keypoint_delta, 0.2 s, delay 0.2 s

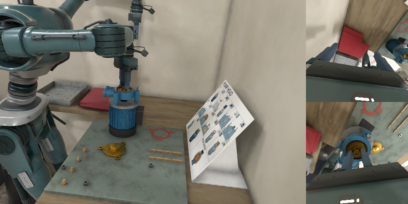R -95 315 949, 0 100 -1, 64 0 -77, 26. L -83 156 1340, 0 100 0, 10 0 -100, 110. Base. Camera 553, 3 38 93, 100 -8 0

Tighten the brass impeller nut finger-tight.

R500500500505501480495501520 L500500500 B500500500
